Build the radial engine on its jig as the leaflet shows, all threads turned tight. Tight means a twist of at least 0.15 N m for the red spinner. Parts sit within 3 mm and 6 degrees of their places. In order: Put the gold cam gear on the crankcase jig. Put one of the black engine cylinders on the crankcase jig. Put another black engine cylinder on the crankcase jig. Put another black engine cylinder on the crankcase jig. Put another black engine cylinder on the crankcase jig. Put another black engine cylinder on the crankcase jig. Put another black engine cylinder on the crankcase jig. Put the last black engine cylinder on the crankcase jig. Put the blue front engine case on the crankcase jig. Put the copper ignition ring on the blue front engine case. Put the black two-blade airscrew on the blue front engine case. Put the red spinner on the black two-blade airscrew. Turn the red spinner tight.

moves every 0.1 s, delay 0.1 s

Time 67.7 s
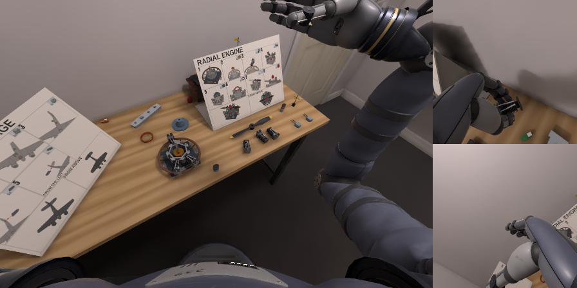C554 R525525332401495488488495599096t515488623i521606624m504606625r487607622l472604602e576608294 L287622234459590513525498597020t514471624i523436625m506436625r490457556l478458551e381601215 E500554

L523461535504530504500e513508481
L527463536505529503500e511506486
L529465537506528503500e508504490
L529466538506527503500
L530466538505527502500
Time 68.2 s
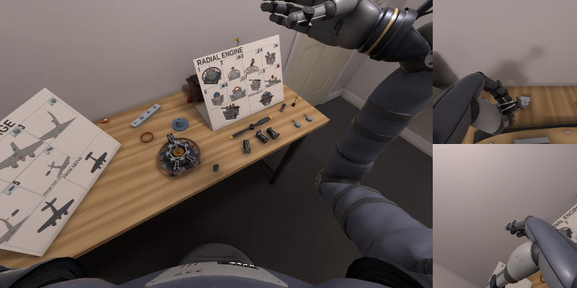C554 R525525332401495488488495599096t515488623i521606624m504606625r487607622l472604602e576608294 L301601255467585541571494570020t514471624i523437625m506436625r490457556l478458551e386604208 E500554

L530467538505527502500
L530467538506527502500
L530466539506527502500e493494505
L529466539506528502500
L530467539505528502500
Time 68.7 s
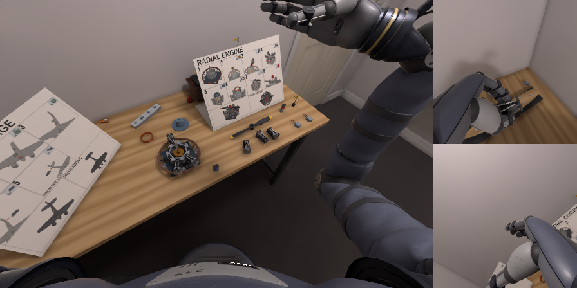C554 R525525332401495488488495599096t515488623i521606624m504606625r487607622l472604602e576608294 L319583277490580560597494525020t514471624i523437625m506436625r490457556l478458551e384602211 E500554

L531469539506527502500
L534473540506527501500
L538479540505527501500
L541486539504527501500e493495511
L544496537504526501500e497499507
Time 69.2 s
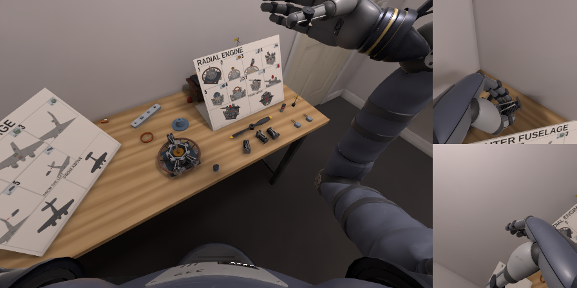C554 R525525332401495488489495599096t515488623i521606624m504606625r487607622l472604602e576608294 L340570298519575564596498474020t514471624i523437625m506436625r490457556l478458551e378598218 E500554

L547504534504524500500
L548514530503522499500
L548521527502520499500
L548527524501517499500
L547531522501515499500
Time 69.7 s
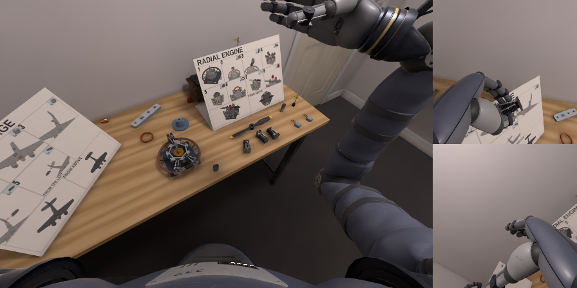C554 R525525332401495488488495599096t515488623i521606624m504606625r487607622l472604602e576608294 L367578314542573554578500438020t514471624i523437625m506436625r490457556l478458551e381603220 E500554

L547533520500515500500
L547534520500515500500
L547533520500515501500e508508499
L547533520499515502500
L547533519498516503500
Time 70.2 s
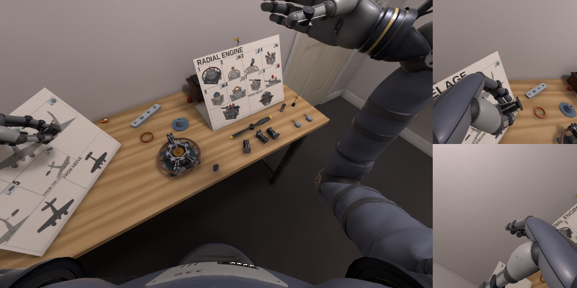C554 R525525332401495488489495599096t515488623i521606624m504606625r487607622l472604602e576608294 L394596325554574539557501418020t514471624i523437625m506436625r490457556l478458551e386608220 E500554

L548532520498517504500
L548532521498518506500
L548532520498518507500
L549532520498519508500
L549532520497520510500
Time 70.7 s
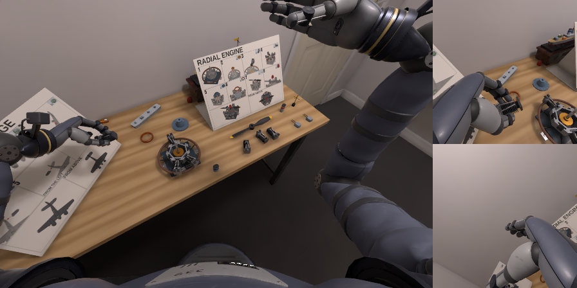C554 R525525332401495488489495599096t515488623i521606624m504606625r487607622l472604602e576608294 L423616335554583514521502402020t514471624i523437625m506436625r490457556l478458551e384608231 E500554

L549531521497520511500e504504543
L549531520497520510500
L547531519498519510500
L541530517498516509500
L526528511499510506500
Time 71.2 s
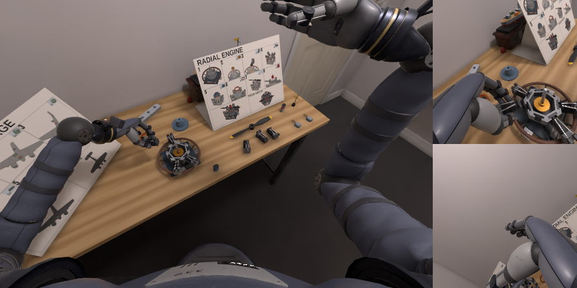C554 R525525332401495488489495599096t515488623i521606624m504606625r487607622l472604602e576608294 L446631344540591494489498401020t514471624i523437625m506436625r490457556l478458551e390611253 E500554

L511524505500504503500
L502515501500501501500
Lt504474491
hold
hold
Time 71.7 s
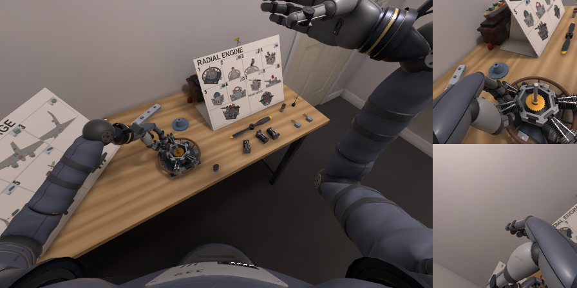C554 R525525332401495488488495599096t515488623i521606624m504606625r487607622l472604602e576608294 L449638345537592492484498401020t515471624i523436625m506436625r490457556l478458551e393613255 E500554

L501500500501499502500
L501500499501499504500
L501502499501499503500
L500505500t503475491
L500507500
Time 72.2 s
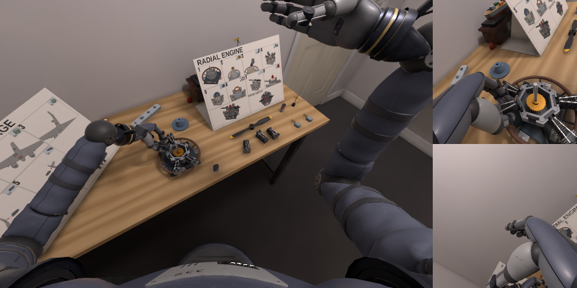C554 R525525332401495488488495599096t515488623i521606624m504606625r487607622l472604602e576608294 L449639345534594494486499401020t515471624i523436625m506436625r490457556l478458551e393614254 E500554

L500506500
hold
L500502500
hold
hold
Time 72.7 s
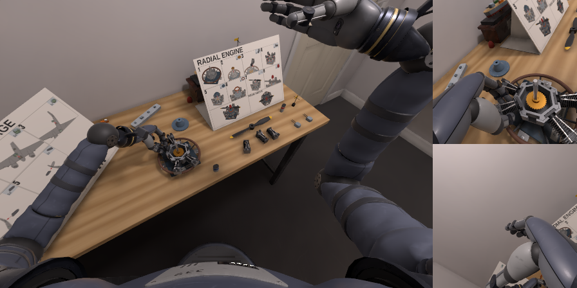C554 R525525332401495488488495599096t515488623i521606624m504606625r487607622l472604602e576608294 L449641345534594494486499401020t515471624i523437625m506436625r490457556l478458551e393614254 E500554

L500505500
L500510500500500501500
L500510500
L500507500t502481494i499509497m499509496
Lt501493498i500503499m500503499
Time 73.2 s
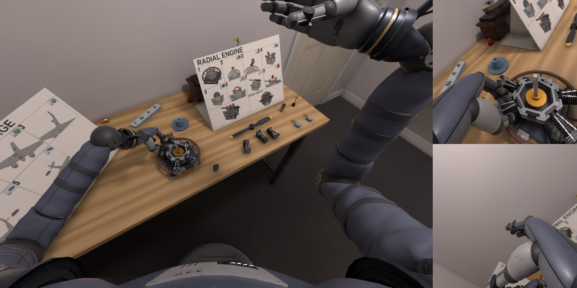C554 R525525332401495488488495599096t515488623i521606624m504606625r487607622l472604602e576608294 L449644345533594494486498401020t515471624i523436625m506436625r490457556l478458551e394615253 E500554

L500501500t500501500i500499500m500499500
Lt500502500i500498500m500498500
Lt500503500i500497500m500497500
Lt500503500i500497500m500497500
hold
Lr500502502l500501502
